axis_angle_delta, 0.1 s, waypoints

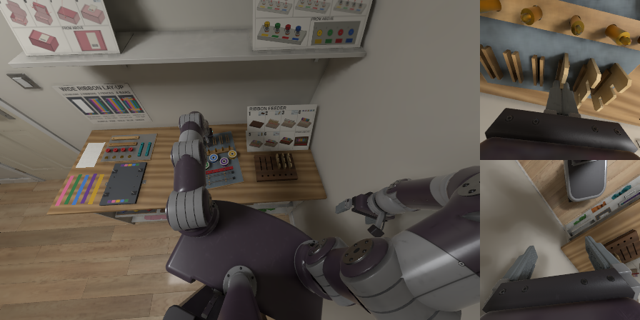R 276 -318 308, 0 0 -100, 0 100 0, 94. L 564 482 51, 28 20 -94, -56 83 0, 5. Base. Head 21 59. Camera 6 25 917, 48 18 -86, 36 -93 0

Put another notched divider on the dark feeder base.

right position: 0.0 0.0 0.0; rotation: 0.40 -0.92 -0.04 0.1
left position: 0.0 -0.1 2.6; rotation: 0.39 -0.92 0.06 0.1; gripper: 0.0
base: 0.0 0.0 0.0
head: -0.7 0.0
